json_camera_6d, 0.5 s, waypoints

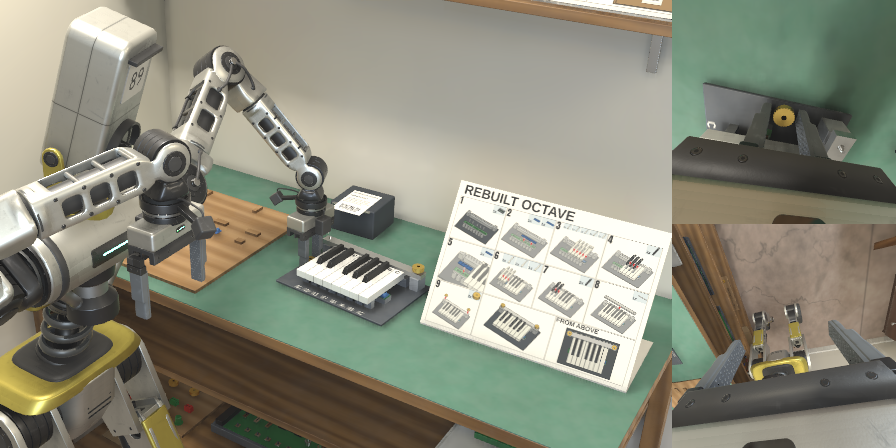R -235 95 1321, -2 89 46, -51 38 -77, 110. L -57 77 2059, -3 89 45, 61 -35 72, 33. Base. Camera 1033, 2 -89 -46
{"right": {"position": [-0.235, 0.095, 1.321], "rotation": [0.858, 0.250, -0.449, -0.514, 0.384, -0.767], "gripper": 0.110}, "left": {"position": [-0.057, 0.077, 2.059], "rotation": [-0.794, -0.294, 0.532, 0.607, -0.345, 0.716], "gripper": 0.033}, "base": [0.000, 0.000, 0.000]}

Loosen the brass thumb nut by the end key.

{"right": {"position": [-0.235, 0.095, 1.321], "rotation": [0.858, 0.250, -0.449, -0.513, 0.384, -0.767], "gripper": 0.110}, "left": {"position": [-0.057, 0.065, 2.053], "rotation": [-0.794, -0.294, 0.532, 0.607, -0.345, 0.716], "gripper": 0.035}, "base": [0.001, 0.000, 0.001]}
